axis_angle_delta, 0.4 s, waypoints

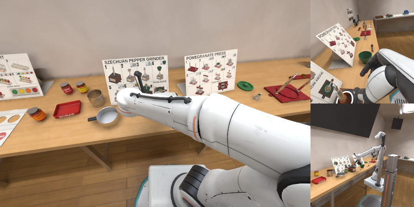R 471 92 953, 66 -4 -75, -5 -100 1, 24, tips 22 33 176, 22 96 178, 9 62 105, -14 57 94, -30 55 84. Base. Head -1 48. Camera 19 155 1426, 67 -1 -74, -2 -100 0

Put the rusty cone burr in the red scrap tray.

position: 0.9 5.0 1.0; rotation: 0.07 -0.01 1.00 5.0; gripper: 2.2; thumb: 0.0 0.2 0.1; index: 0.0 0.1 0.0; middle: 0.0 0.0 0.0; ring: 0.0 0.0 0.0; little: 0.1 0.0 0.0
base: 0.0 0.0 0.0
